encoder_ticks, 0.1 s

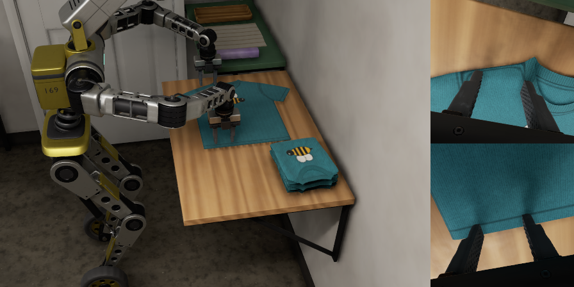R joints 91 31 -107 82 -86 74 -40, 510 -162 29, 0 0 -100, 100 0 0, 50. L joints 85 41 -97 81 88 -80 -50, 513 238 29, 0 0 -100, 100 0 0, 50. Torso joints 379. Base. Camera 241 -1584 1186, 13 76 -63, 99 -17 0
3088,2405,834,2975,1065,2894,1588,50,3020,2520,942,2973,3051,1142,1484,50,379,0,0,2048

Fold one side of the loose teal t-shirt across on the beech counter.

3076,2403,830,2970,1058,2881,1587,50,3007,2517,940,2968,3044,1155,1482,50,379,0,0,2048
